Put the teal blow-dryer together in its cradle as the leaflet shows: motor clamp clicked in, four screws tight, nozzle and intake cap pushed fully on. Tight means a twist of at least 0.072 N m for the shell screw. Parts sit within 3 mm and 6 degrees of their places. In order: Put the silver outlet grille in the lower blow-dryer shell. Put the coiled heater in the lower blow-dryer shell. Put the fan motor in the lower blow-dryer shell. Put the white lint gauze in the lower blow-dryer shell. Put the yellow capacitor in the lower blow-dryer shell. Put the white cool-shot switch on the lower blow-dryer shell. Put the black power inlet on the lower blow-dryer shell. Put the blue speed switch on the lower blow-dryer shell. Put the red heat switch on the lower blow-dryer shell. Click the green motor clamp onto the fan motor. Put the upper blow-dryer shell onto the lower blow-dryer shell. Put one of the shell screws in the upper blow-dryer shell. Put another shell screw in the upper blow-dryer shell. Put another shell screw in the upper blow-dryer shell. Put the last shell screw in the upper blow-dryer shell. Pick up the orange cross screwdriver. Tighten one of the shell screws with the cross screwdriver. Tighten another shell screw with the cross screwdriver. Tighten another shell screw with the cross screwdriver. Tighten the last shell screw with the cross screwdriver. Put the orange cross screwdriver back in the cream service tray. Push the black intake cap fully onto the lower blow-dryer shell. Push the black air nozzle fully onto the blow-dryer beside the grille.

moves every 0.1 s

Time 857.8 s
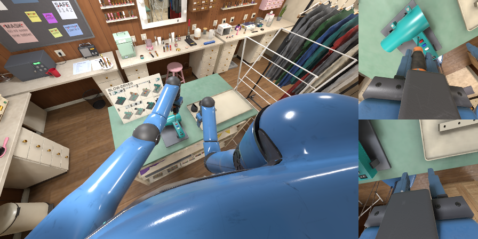C556 R540684363500600500590500543042e543648287 L493659374500600499588500453030e470598298

L501503500501556500500
L501502500501556499500
L501502500501552499500
L501503500501532500500
L501503500501511500500
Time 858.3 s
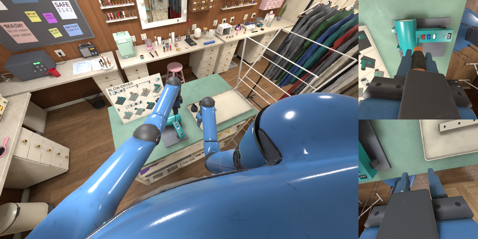C557 R540684363500600500590500543042e543648287 L493659374500600499519500402030e470599298

hold
hold
L501502501500522499500
L501502500500543499500
L501502499501549499500
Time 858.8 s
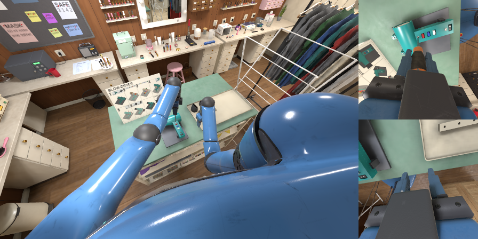C557 R540684363500600500590500543042e543648287 L493660374500600499486499401030e470599298

L501501499501549499500
L500501499501550499500
L500501499500546499500
L500501499500528499500
L501501500500510499500
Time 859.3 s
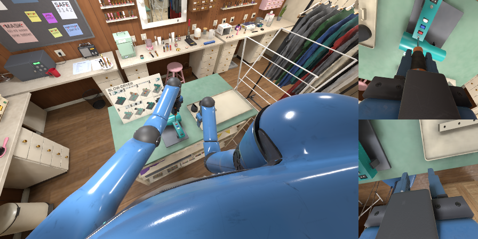C557 R540684363500600500590500543042e543648287 L493660373500600500419500442030e470601297

L501501500
hold
L501501500500502499500
L501501499500513499500
L500501499500526499500
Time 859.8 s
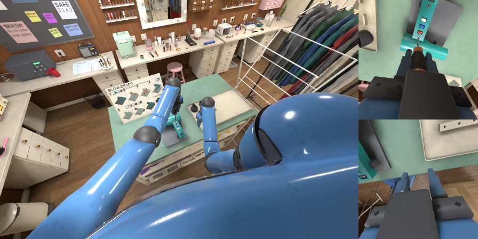C557 R540684363500600500590500543042e543648287 L493660373500600500413500451030e470601297

L500501499500531499500
L500501499500530499500
L500501499500519499500
hold
L501501500
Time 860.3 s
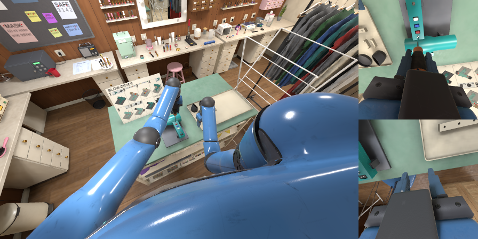C557 R540684363500600500590500543042e543648286 L493660373500600500401500490030e469602296

hold
hold
L501498500500497500500
L501496500500491500500
L501496500500474499500
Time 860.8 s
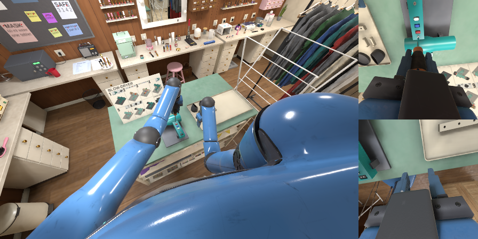C557 R540684363500600500590500543042e543648286 L493659373500600500401500483030e470602296

L501497500500458499500
L501499500500451500500
L501499501500450501500
L500499501499450500500
L500499501500450500500
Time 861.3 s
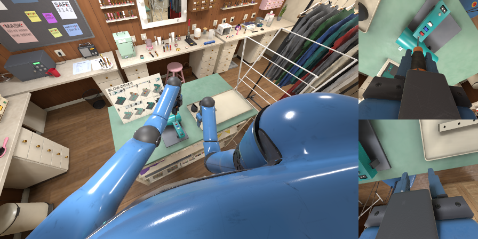C557 R540684363500600500590500543042e543648286 L493659373500600500452500412030e470600297

L500499502500450500500
L500499501500451500500
L499499501500450500500
L499500500500450500500
L499500500499450500500
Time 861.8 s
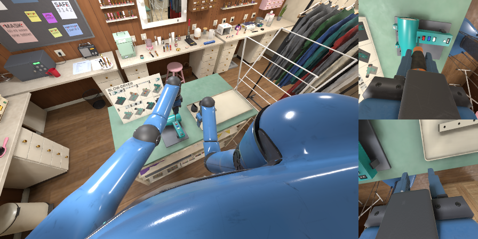C557 R540684363500600500590500543042e543648286 L493658374500600500544500410030e470600297

L499500500499450500500
L499499501500450500500
L499499500500450500500
L498499500500451500500
L498500499500451500500
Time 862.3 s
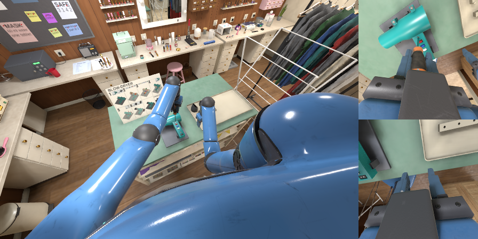C557 R540684363500600500590500543042e543648286 L492659374500600500599500485030e469599298

L499502499500455500500
L500504499500466500500
L500504500500500500500
L501503501500536500500
L501501501500551500500
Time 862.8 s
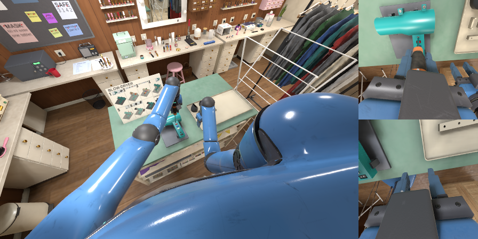C556 R540684363500600500590500543042e543648287 L492660374501600499600499506030e469599298

L501501501501554500500
L501501501501555500500
L502501500501551500500
L501501500501532500500
L501501501501512500500
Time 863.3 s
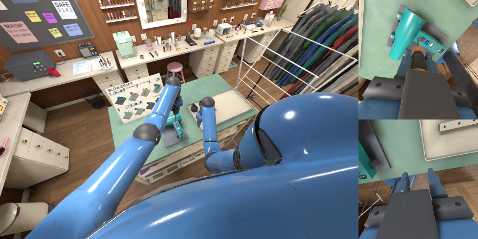C557 R540684363500600500590500543042e543648287 L493660374500600499569500428030e470599298

L500501501
hold
hold
L501501501501517500500
L501501500501530500500
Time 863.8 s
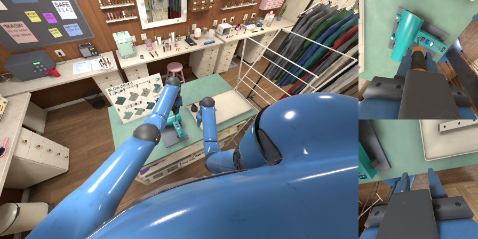C557 R540684363500600500590500543042e543648287 L493660374500600499560499420030e470599298

L501501501501522500500
hold
hold
L500501501501518500500
L501501500501531499500
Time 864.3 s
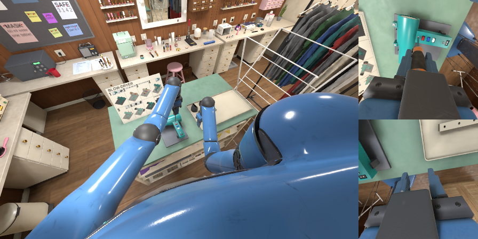C557 R540684363500600500590500543042e543648287 L493660374500600499536500407030e470599298

L501501500501522499500
hold
hold
L501501501500500500500
L501500501500497500500
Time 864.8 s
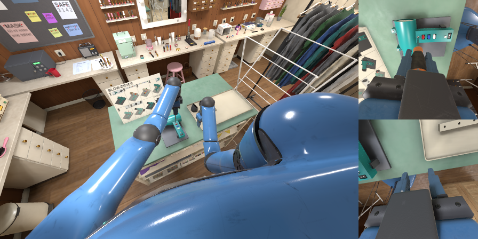C557 R540684363500600500590500543042e543648287 L493660374500600499519499402030e470599298

L500497501
L500493500501495499500
L501492499501476500500
L501496497500455500500
L502497494500447500500
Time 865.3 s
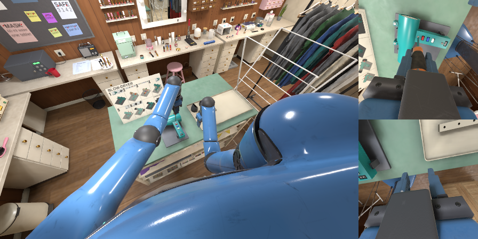C557 R540684363500600500590500543042e543648286 L494657373500600500555500416030e470601297

L503499490499446500500
L505500487499445500500
L506500484500445500500
L507500482500445500500
L507499480499445500500
